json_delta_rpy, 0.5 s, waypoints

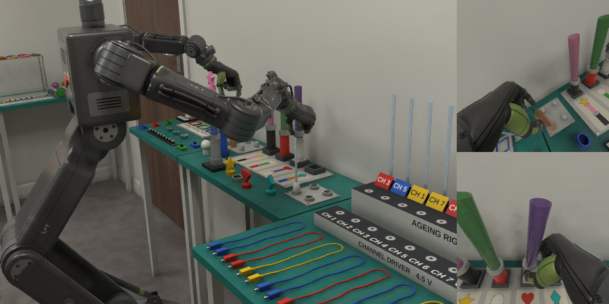R 617 -50 877, 11 49 -87, 98 -21 0, 17, tips 15 25 125, 16 69 125, 6 45 63, -10 43 56, -22 42 51. L 515 270 944, 1 -21 -98, -100 -5 0, 21, tips 15 -21 125, 16 -71 126, 6 -43 75, -10 -40 66, -21 -39 60. Base. Camera -184 -1518 1352, 34 89 -31, 93 -37 -6

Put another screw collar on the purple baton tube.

{"right": {"position": {"x": 0.1, "y": -0.1, "z": -8.4}, "grip": 0.02, "thumb": {"thumb_x": 1.4, "thumb_y": 14.1, "thumb_z": -3.1}, "index": {"index_x": 1.6, "index_y": -14.2, "index_z": -3.3}, "middle": {"middle_x": 0.0, "middle_y": 0.0, "middle_z": -0.1}, "ring": {"ring_x": -0.2, "ring_y": -0.6, "ring_z": -0.2}, "little": {"little_x": 0.4, "little_y": 0.0, "little_z": -0.1}}, "left": {"position": {"x": -0.1, "y": -0.2, "z": 0.0}, "thumb": {"thumb_x": 0.1, "thumb_y": 0.1, "thumb_z": 0.0}, "index": {"index_x": -0.1, "index_y": -0.1, "index_z": 0.0}, "middle": {"middle_x": -0.1, "middle_y": 0.1, "middle_z": 0.0}, "ring": {"ring_x": -0.2, "ring_y": 0.0, "ring_z": 0.3}, "little": {"little_x": 0.3, "little_y": 0.0, "little_z": 0.1}}}
